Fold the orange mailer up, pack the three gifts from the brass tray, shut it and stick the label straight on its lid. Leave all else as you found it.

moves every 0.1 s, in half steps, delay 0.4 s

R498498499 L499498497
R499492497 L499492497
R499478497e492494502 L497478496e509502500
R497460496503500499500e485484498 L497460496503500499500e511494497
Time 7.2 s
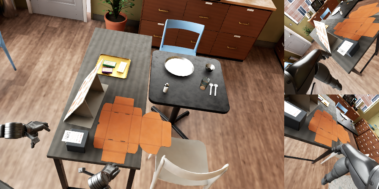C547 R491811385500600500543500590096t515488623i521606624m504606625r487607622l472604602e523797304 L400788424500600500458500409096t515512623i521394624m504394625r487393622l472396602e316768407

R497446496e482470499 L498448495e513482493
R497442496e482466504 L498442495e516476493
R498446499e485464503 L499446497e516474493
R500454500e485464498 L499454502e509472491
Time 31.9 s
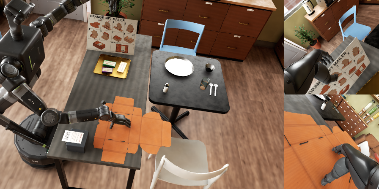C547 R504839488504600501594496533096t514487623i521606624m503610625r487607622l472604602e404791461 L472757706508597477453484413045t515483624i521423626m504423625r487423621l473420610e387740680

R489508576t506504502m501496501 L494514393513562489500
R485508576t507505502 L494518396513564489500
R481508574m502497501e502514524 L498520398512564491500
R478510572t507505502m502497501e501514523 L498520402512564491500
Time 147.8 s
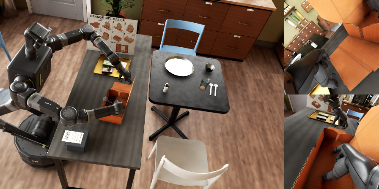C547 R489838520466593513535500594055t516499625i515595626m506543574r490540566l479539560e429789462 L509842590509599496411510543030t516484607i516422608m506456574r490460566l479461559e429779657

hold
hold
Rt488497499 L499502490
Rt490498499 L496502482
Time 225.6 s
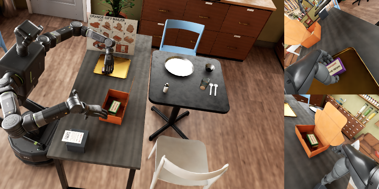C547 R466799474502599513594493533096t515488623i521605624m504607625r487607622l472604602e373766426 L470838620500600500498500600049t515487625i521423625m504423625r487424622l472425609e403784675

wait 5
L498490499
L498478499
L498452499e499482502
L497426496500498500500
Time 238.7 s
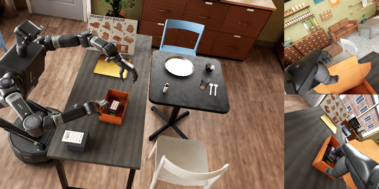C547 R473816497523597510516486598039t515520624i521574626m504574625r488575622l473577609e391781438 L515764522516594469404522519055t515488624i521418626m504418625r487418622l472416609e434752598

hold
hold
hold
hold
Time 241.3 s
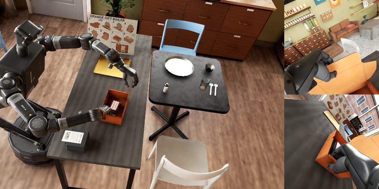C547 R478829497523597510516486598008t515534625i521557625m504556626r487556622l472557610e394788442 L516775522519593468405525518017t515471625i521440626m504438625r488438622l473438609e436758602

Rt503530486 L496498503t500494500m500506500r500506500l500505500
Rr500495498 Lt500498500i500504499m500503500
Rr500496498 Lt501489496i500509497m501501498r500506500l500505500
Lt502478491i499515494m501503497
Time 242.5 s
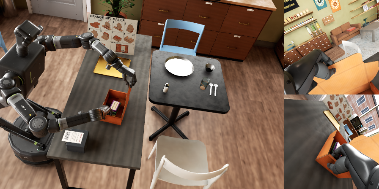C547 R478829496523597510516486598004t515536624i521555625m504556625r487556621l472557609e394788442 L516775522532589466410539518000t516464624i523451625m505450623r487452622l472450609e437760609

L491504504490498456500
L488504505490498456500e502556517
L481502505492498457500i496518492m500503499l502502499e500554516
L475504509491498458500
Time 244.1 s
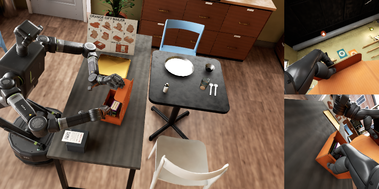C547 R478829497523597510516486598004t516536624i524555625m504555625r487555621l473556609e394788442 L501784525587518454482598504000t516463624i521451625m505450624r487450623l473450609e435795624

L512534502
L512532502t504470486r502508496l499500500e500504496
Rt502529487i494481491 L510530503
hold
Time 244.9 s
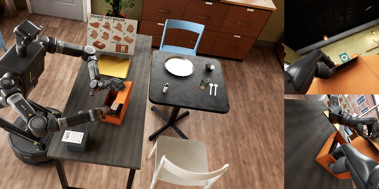C547 R478829497523597510516486598004t516537624i517555625m504555625r487555621l472556609e394788442 L502790524589509455491600502000t514462624i521449626m504446625r486446624l472450609e434801621

R503496499t500499500i500501500m500501500r500501500l500501500 L492528507t500501500i500499500m500499500r500499500l500499500
Rt500499500i499501500m500501500r500502500l500502500 L497530505t500501499i499499500m500499499r500499499l500498500
R500496500t500498500i499502500m500502500r500503500 L503526504t500500499i499499500m500500499r500500499l500498500
Rt500498500i499502500m500503500r500503500l500503500 L505524503t501500499i500496501m500501498r500501499l500497500
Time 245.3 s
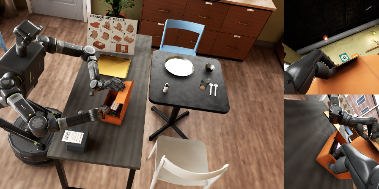C547 R478829497523597510516486598005t516536624i518556625m504556625r488556621l473557609e394788442 L502791525589510455490600502002t514464624i522448626m504445625r486445624l472450609e434801622

Rt500492500i500509500m500507500r500508500l499509500 L500516504t501504499i500495498m500496498r501496499l500490500
R499496502t500488500i500514500m500514500r500512500l500510500 L490504506t502510500i500484497m501492498r502492497l499485500
Rt500489500i502511500m500511500r500510500l499513500 L480484507t501516499i500477494m501490498r503487495l499484500
Ri502508500m500508500r500509500l500510500 L472464509t500509500i499477495m501486499r502488495l500486500e502484517
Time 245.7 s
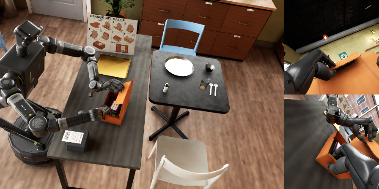C547 R478829497523597510516486598010t516533624i516559626m504558626r487559621l473559609e394788442 L501795525588511455489599503012t514469625i521445627m503439626r485438625l473447609e433803622

R494482503i504503500 L454454520499502511500t500503500i499489499m501489499r503492496l501491500e498472536
R486456504i503502500l501503500 L426452541502508529500t500498501i500502503m500494501r501500500l500494500e489462572
R481438496507506504500 L413456566502512545500i500508503m499503501r500503502l500498500e477450597
R481440480524522514500 L421464584503516557500t500499500i500507502m499506501e467434612
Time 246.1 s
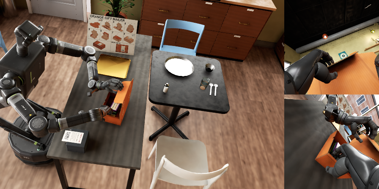C547 R478829497523597510516486598034t515522624i518571626m504571626r487570621l472573609e394788442 L497792526588513455487599503041t515481624i521423622m504427624r487425621l472430609e433802625

R486448464536536522500 L451472592502518561500r499502501e453424611
R490456457540544527500 L483482596499518564500e439424613
R494454458538544526500 L510488597497516563500e433428600
R496458463531542522500e466490471 L527496591495514557500e437434575
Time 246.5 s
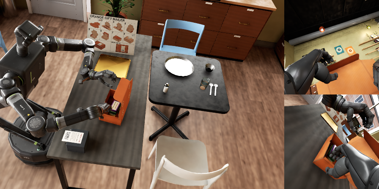C547 R476820496522597513520483596037t515521624i521573626m504573626r487574621l473576609e393785440 L484785536580533450465593506040t515480625i521425625m504423625r488425621l472424609e431795637

R496462466525540521500 L536498582497512551500e447436553
R499466469521536519500 L543500566495508545500e469448526
R502472471518532517500 L550502549494508540500e487454507
R503474474514528517500 L554506535496506536500e506462490
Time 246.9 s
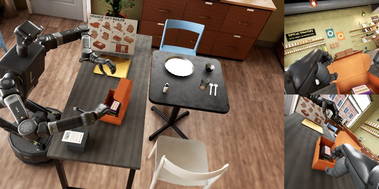C547 R474810488512592536555464575037t515521624i521573626m504573626r487574621l473576609e383784431 L482784557548565441426567513037t515480624i521427625m504427625r488426621l472424609e416777664

R506470473515532518500 L562504528494506536500e520474477
R508466470518540521500 L580512508493506537500
R517454466520548525500 L592508492490504534500
R528456470524552527500 L572514483492504526500
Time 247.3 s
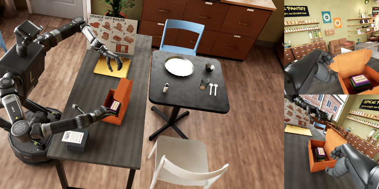C547 R474803482510588546576463554037t515521624i521573626m504573626r487574621l473576609e378781428 L491784568525573437411543516037t515480624i521427625m504427625r488426621l472424609e412766667

R541456480525554521500 L543508485494502515500
R555456496526554515500 L516502493
R561462509524548511500e529462521
R553474516518534505500
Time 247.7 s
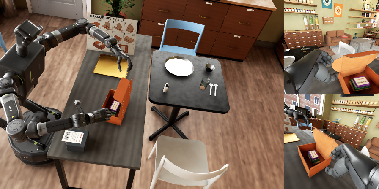C547 R478795476512582556594473521037t515521624i521573626m504573626r487574621l473576609e375775426 L508787568505573432404522517037t515480624i521427625m504427625r488426621l472424609e422767655

R536484513509522500500
R517492507504510500500
R503496502
hold
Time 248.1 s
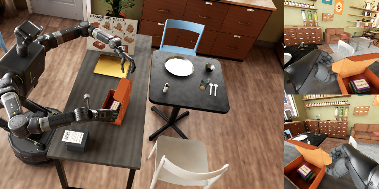C547 R490788476525574563597480485037t515521624i521573626m504573626r487574621l473576609e379768429 L510787567503573431404520517037t515480624i521427625m504427625r488426621l472424609e424768653

hold
hold
hold
L500498500
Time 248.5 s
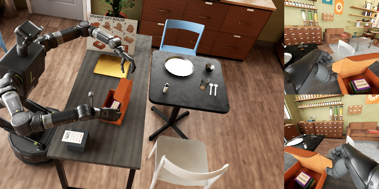C547 R493787477527573563596481481037t515521624i521573626m504573626r487574621l473576609e381767430 L510787567503573431404520517037t515480624i521427625m504427625r488426621l472424609e424768653

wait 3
R521508503503510511500t500504500i500495500m500495500r500496500l500496500 L535506478502500513500t500497500i500503500m500503500r500503500l500503500
R543520508506518522500t500505500i500494500m500494500r500495500l500495500 L563518457505502524500t500496500i500504500m500504500r500504500l500505500e557500399
R544534520505514519500i500494500m500494500 L550534448503502520500i500504500m500504500r500504500e549504408
R525538525t500504500i500494500m500494500r500495500l500495500 L518538460501500507500t500496500i500504500m500504500r500504500l500505500
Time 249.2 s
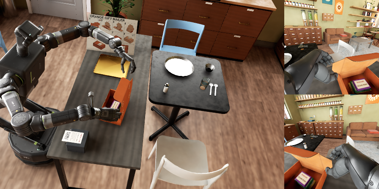C547 R493787477527573563596481481037t515521624i521573626m504573626r487574621l473576609e381767430 L510787566503573431404520517037t515480624i521427625m504427625r488426621l472424609e424768653

R506532526t500504500i500494500m500494500r500495500l500495500 L497532473t500496500i500504500m500504500r500504500l500505500
R502522524i500494500m500494500r500495500l500495500 L491520479t500496500i500504500m500504500r500504500l500505500
R501516514t499504500i500494500m500494500r500495500l500495500 L494516485t500496500i500504500m500504500r500504500l500506500
R502508508t499504500i500494500m500494500r500495500l500495500 L499512490t500496500i500504500m500504500r500504500l500506500
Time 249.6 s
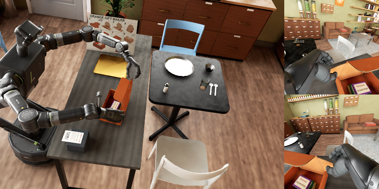C547 R501794480524573563596493472025t516526624i521566626m504566626r487568621l473570609e389766437 L519794558493574433402508518029t515476624i521432625m504431625r488431621l472429609e432769638

R500502504t500504500i500494500m500494500r500495500l500495500 Lt500496500i500504500m500504500r500504500l500506500
R498500503t500504500i500493499m500494499r500495500l500495500 L497498498t500496500i500504500m500504500r500504500l500506500
R495500504500506500500t500504500i500493499m500494499r500495500l500495500 L493498501500494500500t499496500i500505500m500504500r500504500l500506500
R494498503500512500500t500505500m500500499r500495500l500495500 L492498502500486500500t499496500i500505500m500504500r500504500l500506500
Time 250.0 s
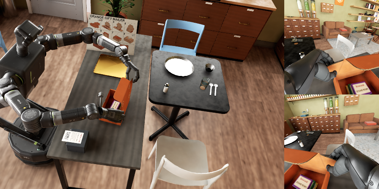C547 R501797483525573563596492472015t515530624i521560626m504559626r487563621l473565609e390768438 L518797555494574433402508518021t515472624i521436625m504436625r488435621l472435609e433770637

R488498505500522500500t500505500r500495500l500495500e489462499 L489498503500476500500t500496500i500505500m500504500r500504500l500505500
R484498505502530501500t500503500r500495500l500495500 L484498500497470501500t500495500i500505500m500504500r500504500
R482500508503536499500t501509497i500495498m501496499r500498499l500493500e491470500 L481498501497466501500t500495500i500505500m500505500r500505500
R482500511503538499500t502519492i499490496m501492498r501496498e497492501 L480500498497462501500t500495500i500505500m500505500r499500500e491464504
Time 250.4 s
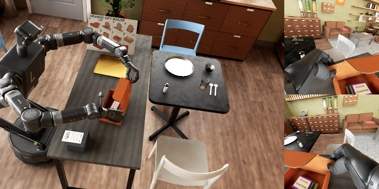C547 R502798484527573562594492468002t515535624i521551625m504553625r487556622l472558609e390766437 L518798554497574432401508513009t515466624i521442625m504441625r488440621l472444610e432769638

R484500512504542500500t504527487i499486493m501491496r501494497 L480500495497458501500t500501500m500505500r500499500e496482500
R485500514505546498500t504526488m500492497r501494498 L481500494495454502500t502489496i500505498m500502499r501503499l500503500
R486498517505550498500i499487494 L480500491495450502500t503479491i499509495m501505496r501505498
R487498520505550498500 L479500488495450502500t505470486i499512493m501507495r501506498
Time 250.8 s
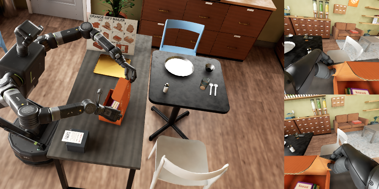C547 R499798485541573555584492447000t515537624i521550625m504553625r487555622l472550610e387760437 L516798554513573433401508490001t514463625i521448626m504446626r487443622l472447610e430760641

R487498523505550498500m501492496 L478500486495450502500t505473487i499512494r501507497
R487498523505552498500i500485493e545490551 L479498484496450500500t505474489i499513494m500509496e517490445
R490500526504544500500e543488554 L480498479496456500500t505475489
R490500534503532502500 L476498473496468500500i498515494r500505498
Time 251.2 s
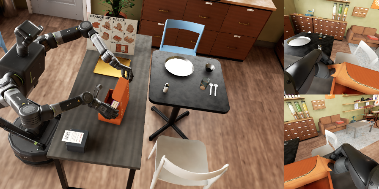C547 R497798487558571540562493422000t514538623i520550625m504552625r487554622l472549609e390760440 L513798554534571439410507458000t514460624i521449625m504445625r487442622l472450610e430759638

R492502539502520501500 L477500467497480501500i499516493r500503499
R497502542501510498500i503483492 L482500462497490501500
R497504537500504496500 L483504465497496496500t504478490i500520491
R493508533499500493500t502524489i503482492m500494497 L480506470498500492500t500477489i496518492m501505497
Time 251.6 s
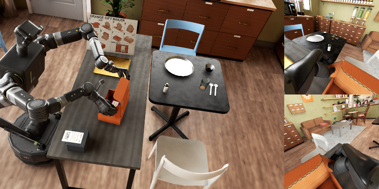C547 R495798490569569522535495406000t514539623i517551625m505551625r488550621l472549609e398758449 L510798551552569450427506432000t515459623i520446626m503446625r488445621l472450610e433757629

R480520532496496482500t499521490i502480492 L468516480495504481500
R461536533492492466500e503558486 L451530489492508466500e507560520
R451548530491488458500t500522489i501479492e501588478 L442542493492510457500t499476488e507590529
R456554526493488459500e498594478 L448548494491512458500e504596525
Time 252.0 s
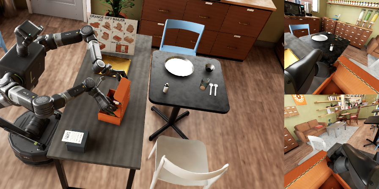C547 R495798494572567516528493404000t518541623i518555626m505552625r488549620l472549609e401758453 L508799548557567453432507427000t520459624i524443627m504449624r488446620l472450610e435758624

R466552520493486464500e496586486 L460546494493514464500e498588520
R474548518492486470500e492578489 L469544494497514469500e495580518
R482540515491486479500e491564491 L477538492500514475500e493566512
R489534515492486486500e492548493 L484532491502512485500e492550509
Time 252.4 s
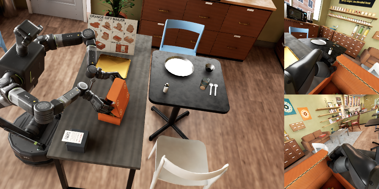C547 R486804497588546513525478406000t521542622i521558627m504552625r488549620l472549609e401771449 L499805550573545449435522427000t521457623i526441627m504448624r488446620l472450610e436772629

R495524513e495530497 L490522490502510492500e494530506
R499516513497492501500
hold
hold
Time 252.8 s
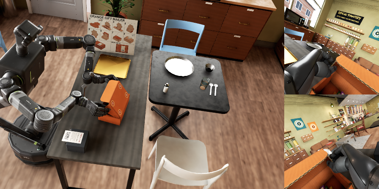C547 R482810497595529515525467409000t521542622i522559628m504552625r488549620l472549609e399784447 L495811551578529444437533429000t522457623i527440627m504448624r488446620l472450610e434785633

R503512511502494505500t497519491i498478491 L499508490503506506500t497482492i494518494m500503499
R502510508502496505500t496516493i498480492m500493497e498518499 L498506492502504508500t499494498i497506499m500501500e496512503
R502508508502498505500t495513495i496481493m500495498r500501500e496524500 L498504495500500509500t500501500i500499500m500499500r500499500l500499500
R502504508503498504500t492512495m500499499e496520500 L502502497t500502500i501499500r500498500l500498500e496518503
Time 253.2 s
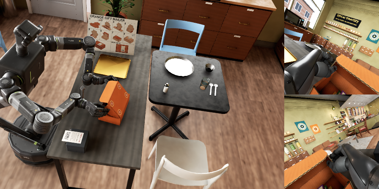C547 R482811497595527515525465409000t521542622i522559628m504552625r488549620l472549609e399786447 L495811551578527444438534429000t522457623i527440627m504448624r488446620l472450610e434787633

Rt493511496i496484494m501498499r500501501 L502500497502500505500t500503500i501499499m500499499r500497500l500497500e495518504
Rt495511496i498485495r500501501 L500500500t500503500i501499499m500498499r500497500l500497500e495518504
Rt495510496 L500498500t499506500i500494499m500494500r500494500l499493500e495516504
Ri499486496 L498498499t496512501i498492498m500492500r500490501l500483500e495518504
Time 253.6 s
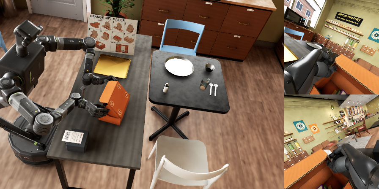C547 R482811497595527515523468408000t521541623i522558627m503551625r488550620l472549609e398789446 L494812551578529444437531428002t522459623i527437628m504447624r488446620l473449609e433789633

Rt496510497m500497499 L487498502t495517501i495488497m500487501r500485501l500479500e492524507
Rt496509497 L472498509t495520501i496486498m500483502r500482501l499481500e488530514
L448498519t496515500i496491499m500485501r500486501l500486499e479540525
Ri500487495m500498499 L434494527502502501500i498497501m500489501e470546536
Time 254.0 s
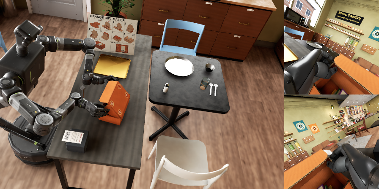C547 R482811497595527515524468408000t520541623i520558627m504552625r488550621l472549609e398789446 L494811550577530444437531429010t522463623i527433627m504443624r488441620l472444609e433792634

L452474537520512502500e468510560
L479452541539524504500
Ri499487496 L496440539551530503500
L498442533553530504500
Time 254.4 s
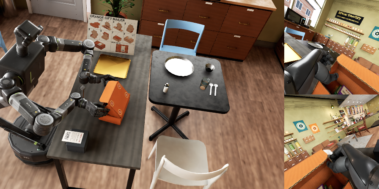C547 R482811498595527516524468408000t520540623i521557627m504551625r488550621l472549609e398789446 L487811553577531444437531429046t516483624i522420625m504425625r488422622l472421609e430798637

L496442519554530505500e476418551
L496442503554530505500e486420529
L496444479554528505500e504424500
L496452454555526504500e523428467
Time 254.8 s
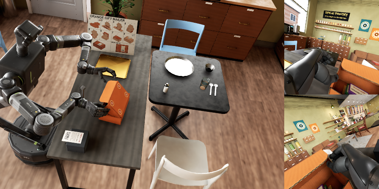C547 R482811498595528516524468408000t520540623i522558627m504551625r488550621l472549609e398789446 L482801561565551444424548456049t515485624i521421626m504422625r488421622l472419609e423789655

Rt497510496m500499500 L496456425555524504500e542426429
L496464401553520504500e551428405
L491480385542514503500e553442381
L488496379529506502500e547458371
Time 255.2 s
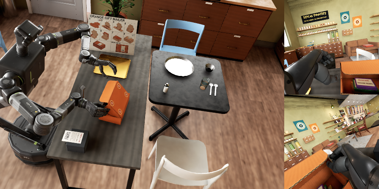C547 R482811498595528516524468408000t520540623i522558627m504551625r488550621l472549609e398789446 L481792560554570454418556488049t515485624i521421626m504422625r488421622l472419609e422777658

L487510385517500503500e538482375
L487516396508498502500e527496387
L490514423503498502500e516502415
L492508452e507500442
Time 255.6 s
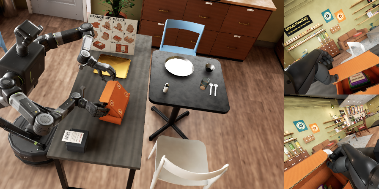C547 R482811498595528516525468408000t520540623i522557627m504551625r488550621l472549609e398789446 L480788537548584476417552518049t515485624i521421626m504422625r488421622l472419609e433760632

L496504479
L498498495
hold
hold
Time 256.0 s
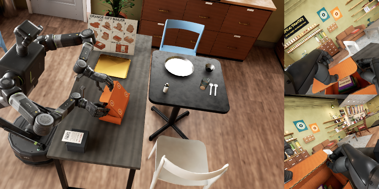C547 R482811498595528516525468408000t521540623i522557627m504551625r488550621l472549609e398789446 L478791520547586480416550520049t515485624i521421626m504422625r488421622l472419609e437760614

Rt498511496i498488496
L501498503502500505500
L515504502509498537500e501504489
L530508501516496569500
L530514496518498579500
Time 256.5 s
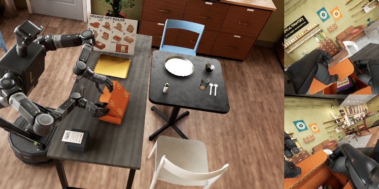C547 R482811498595528516525468408000t521540623i522557627m504551625r488550621l472549609e398789446 L478791519547586480416550520049t515485624i521421626m504422625r488421622l472419609e437760613

L521518496512502569500
L508518498507502545500
L502512501504500521500
hold
